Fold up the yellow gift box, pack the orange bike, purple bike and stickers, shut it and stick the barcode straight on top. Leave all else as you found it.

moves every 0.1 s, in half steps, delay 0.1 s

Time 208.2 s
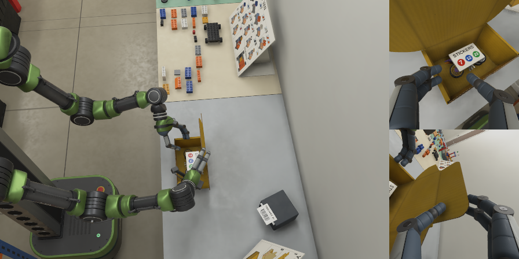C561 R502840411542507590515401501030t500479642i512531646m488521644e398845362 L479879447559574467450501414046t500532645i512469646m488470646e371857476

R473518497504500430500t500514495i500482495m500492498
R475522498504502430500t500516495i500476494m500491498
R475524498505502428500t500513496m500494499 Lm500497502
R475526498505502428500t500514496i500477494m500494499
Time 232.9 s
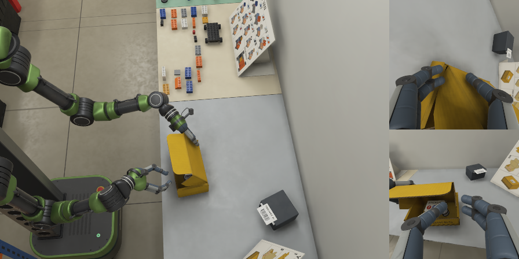C561 R465849395586546520523500403026t500478645i512521647m488521646e347866364 L492877448552579468539444427040t500531646i512471646m488476645e371857475

R489498627 Lm500481503
R490506625 Lm500480503
R490512619 Lm500479503
R492512592 Lm500479503
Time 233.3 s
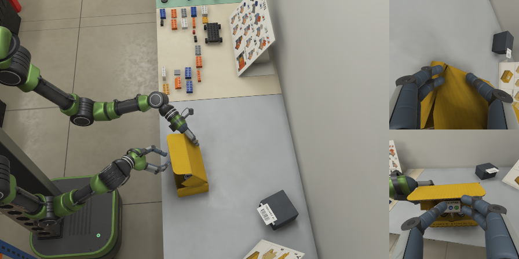C561 R464849415586547520523500403026t500478645i512521647m488521646e348866367 L492877448552579468539444427041t500531646i512471646m488475646e371857475

R493510559 Lm500478502
R496506530 Lm500477502
Lm500477502
L496512501501500498500m500476502
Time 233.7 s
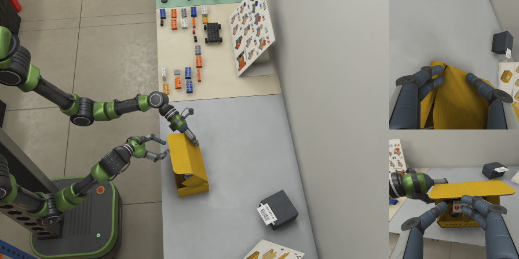C561 R462850427586547520523500403026t500478645i512522646m488521646e349866369 L492876448552579468539444427041t500531646i512471646m488474646e372857475

Lm500476502
L495514503m500475502
hold
R500500500i500499500 Lm500474502
R496488499 Lm500473502
R491472497i500498501
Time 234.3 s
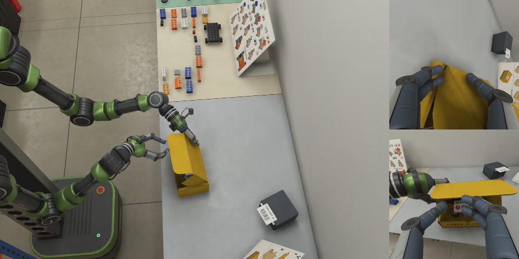C561 R462850427586547521523500403026t500478645i512522646m488521646e349866369 L492876448552579467539444427042t500531646i512471646m488473646e371857475

R494460498i500499501 Lm500472502
R502456501 Lm500471501
R510464501500502500500
R512474502i500500499 Lm500471501
